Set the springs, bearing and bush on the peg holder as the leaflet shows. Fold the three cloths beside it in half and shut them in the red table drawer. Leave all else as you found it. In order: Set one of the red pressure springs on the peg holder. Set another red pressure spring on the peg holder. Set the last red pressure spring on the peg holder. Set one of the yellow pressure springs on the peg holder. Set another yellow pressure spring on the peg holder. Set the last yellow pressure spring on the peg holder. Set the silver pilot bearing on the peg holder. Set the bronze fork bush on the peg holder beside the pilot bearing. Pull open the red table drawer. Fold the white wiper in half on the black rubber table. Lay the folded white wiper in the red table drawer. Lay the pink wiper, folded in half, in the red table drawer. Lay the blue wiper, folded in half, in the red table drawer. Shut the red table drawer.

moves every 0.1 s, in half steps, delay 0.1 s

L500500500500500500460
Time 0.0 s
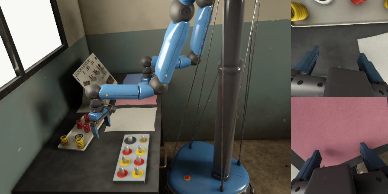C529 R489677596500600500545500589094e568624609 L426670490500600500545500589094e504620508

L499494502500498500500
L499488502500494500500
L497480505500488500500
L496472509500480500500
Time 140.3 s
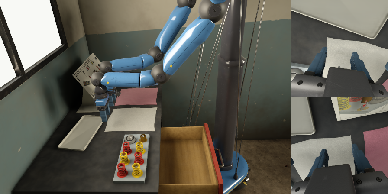C529 R432665554500600500508500600058e505605588 L428665514500600500508500600058e508604509

hold
hold
R504504498 L504504498
R502512498 L502512498
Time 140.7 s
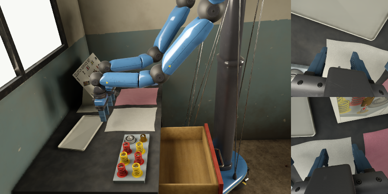C529 R431665554499600500508500600058e504605588 L427665514500600500508500600058e507604509

R500524496 L500522498
R500532496 L500530498
R502538496 L500538498
R502540498 L502542498
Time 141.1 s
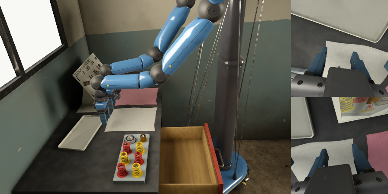C529 R431671554500600500508500600058e504605588 L428671514500600500508500600058e507604509

R502536500 L502536500
R500528500 L500528500
R500520500 L500520500
R500514500 L500512500
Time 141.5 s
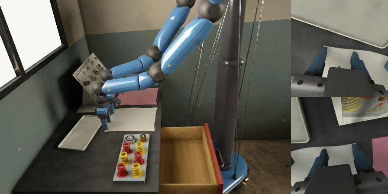C529 R432678553500600500508500600058e503604587 L428679514500600500508500600058e506603509

hold
L500500500
hold
hold
hold
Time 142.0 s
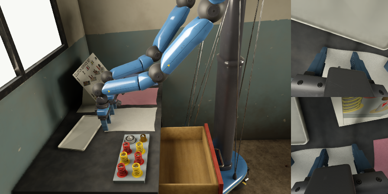C529 R431680553499600500508500600058e502604587 L428680514500600500508500600058e505603509

R502502500 L500502500
R502504500 L500506500
R500504500 L500506500
L500504500
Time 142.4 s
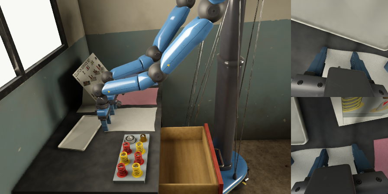C529 R432681553500600500508500600058e502604587 L427681513500600500508500600058e505602509

R500500500 L502506500
hold
R500502500 L502506500
R498504500
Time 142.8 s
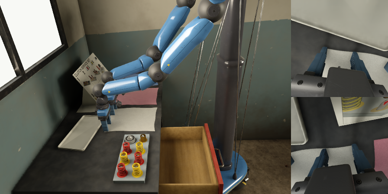C529 R432681553499600500508500600058e502603587 L427681513500600500508500600058e505602509

hold
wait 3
R498504500
L502508500
hold
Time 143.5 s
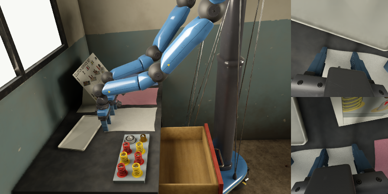C529 R432681553500600500508500600058e502603587 L427681513500600500508500600058e505602509

hold
hold
L502506500
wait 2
R498504500500500500497 L502508500500500500497
L502508502
hold
R498506500500500500497 L502506500500500498497
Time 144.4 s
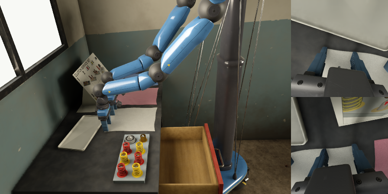C529 R432681553500600500508500600056e502603587 L427681514499600500508500600055e505602509

L502508500
R500504500500500500497 L500508500500500500497
hold
R500506500500500500497 L502508500500500500497
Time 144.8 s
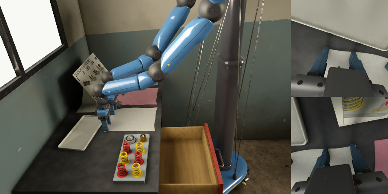C529 R432681553500600500508500600050e502603587 L427681514499600500508500600051e505602509

hold
R500506500500500500497 L502506500500500498497
hold
R500506500500500500497 L502508500500500500497
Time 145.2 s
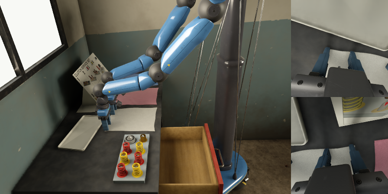C529 R432681553499600500508500600045e502603587 L427681514499600500508500600046e505602509

hold
R500506500500500500497 L502508500500500498497
hold
R500506500500500498497 L502508498500500500497
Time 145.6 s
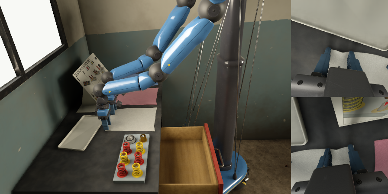C529 R432681553499600500508500600041e502603587 L427681514500600500508500600041e505602509

hold
R500506500500500500497 L502508498500500498497
hold
R500506500500500500497 L502508500500500500497
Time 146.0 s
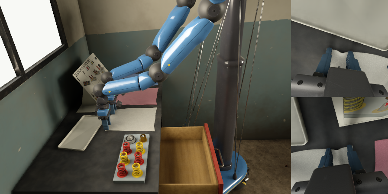C529 R432681553500600500508500600036e501603587 L427681514500600500508500600036e505602509

hold
R502506502500500500497 L502508500500500498497
hold
R502506502500500498497 L502508500500500500497
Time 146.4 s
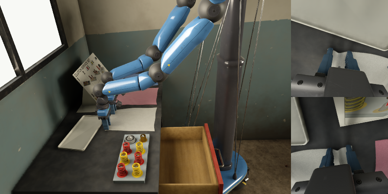C529 R431681553499600500508500600032e502603587 L427681514500600500508500600032e505602509

hold
R502508502500502500497 L502508500500500500497
hold
R502508504502500498497 L502508500500500498497
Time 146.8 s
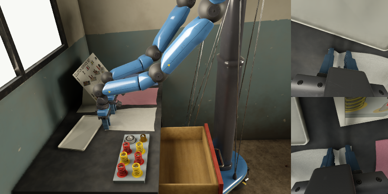C529 R431681553499600499508501600028e502603587 L427681514499600500508500600027e505603509

hold
L502508500500500498497
R502506504500500500497
L502508500500498500497
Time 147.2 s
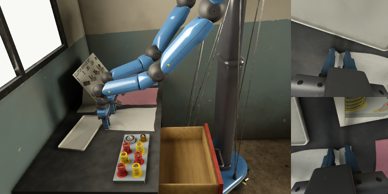C529 R431681553500600500508500600026e501603586 L427681514500600500509500600023e504602509

R502506504502500498497
L502508500500500500497
R502508504500500500497
L502508500500500498497
